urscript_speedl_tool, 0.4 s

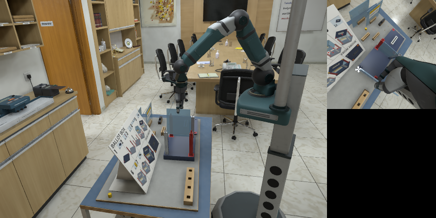R 58 494 1062, -13 80 -58, 21 60 78, 0, tips 14 37 124, 16 55 126, 6 44 70. Base. Camera 807, -2 41 91, 100 4 0

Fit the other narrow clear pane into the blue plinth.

speedl(in_tool([-0.005, -0.010, 0.027, 0.00, 0.00, 0.00]), a=5)
rq_move(254)
set_thumb([0.000, 0.000, 0.000])
set_index([0.000, 0.000, 0.000])
set_middle([0.000, 0.000, 0.000])
set_base([0.000, 0.000, 0.000])
